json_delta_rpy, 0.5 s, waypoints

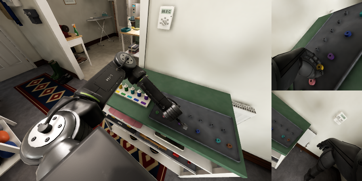R 376 -428 282, 0 0 -100, 100 0 0, 81, tips 13 -10 103, 18 89 104, 3 90 105, -11 90 102, -24 88 86. L 474 33 31, 0 0 -100, -99 10 0, 13, tips 13 -24 105, 20 -51 105, 5 -48 105, -8 -34 52, -18 -33 48. Base. Head 38 46. Camera 117 48 558, 55 43 -72, 61 -79 0

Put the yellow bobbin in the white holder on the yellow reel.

{"right": {"position": {"x": -0.4, "y": -0.1, "z": 0.0}}, "left": {"position": {"x": 0.0, "y": 44.9, "z": 86.8}, "rotation": {"roll": 0.0, "pitch": -0.1, "yaw": 6.1}, "grip": 0.00, "thumb": {"thumb_x": 0.3, "thumb_y": -11.1, "thumb_z": -3.1}, "index": {"index_x": -1.1, "index_y": 5.2, "index_z": -2.1}, "middle": {"middle_x": 0.1, "middle_y": 5.3, "middle_z": -1.9}, "ring": {"ring_x": 0.0, "ring_y": 0.1, "ring_z": -3.0}, "little": {"little_x": 0.5, "little_y": -1.1, "little_z": -3.8}}, "base": {"forward": 0.0, "left": 0.1, "turn_left": 0.0}, "head": {"pan": -0.1, "tilt": 0.0}}
